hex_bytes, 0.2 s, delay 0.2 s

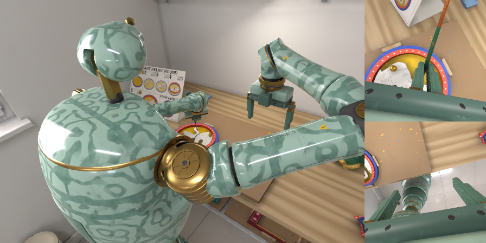R 213 451 589, 0 100 0, 73 0 -68, 110. L -26 677 969, -11 81 58, 98 -1 21, 8. Base. Camera 1597, -8 58 81, 99 13 0

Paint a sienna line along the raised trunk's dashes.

8008008008008008000007F48077FB800800800FF3800800800
